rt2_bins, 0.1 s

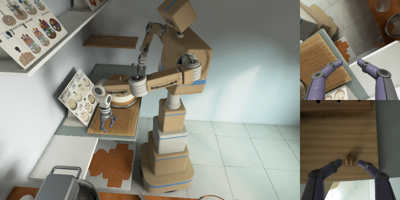R 223 -534 886, 25 -9 -96, -32 -95 0, 36, tips 0 -27 146, 0 26 147. L 499 256 1021, 1 0 -100, 66 75 1, 34, tips 0 26 146, 0 -26 147. Base. Camera 404 1095 1893, -15 -77 -62, -98 17 3

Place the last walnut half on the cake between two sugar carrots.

0 128 128 128 128 128 128 182 128 128 128 128 128 128 128 128 128 128 128 128 185 128 128 128 128 128 128 128 128 128
